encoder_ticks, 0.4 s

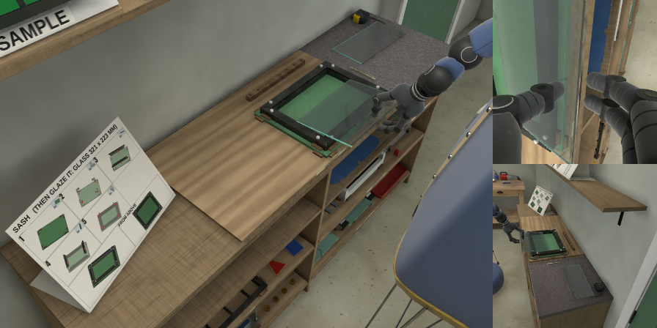R joints 82 94 -132 129 -12 -38 -82, 470 -543 87, 50 -4 -86, -86 7 -51, 24, tips 0 -24 176, 15 23 178, -15 23 178. Torso joints 930. Base. Camera 88 661 1124, 42 -54 -73, -79 -61 0
2984,3116,544,3510,1910,1612,1120,24,0,-24,176,15,23,178,-15,23,178,930,0,0,2048

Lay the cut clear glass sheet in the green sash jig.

2997,3068,586,3472,1808,1634,1209,24,0,-23,176,15,23,178,-15,23,178,930,0,0,2048
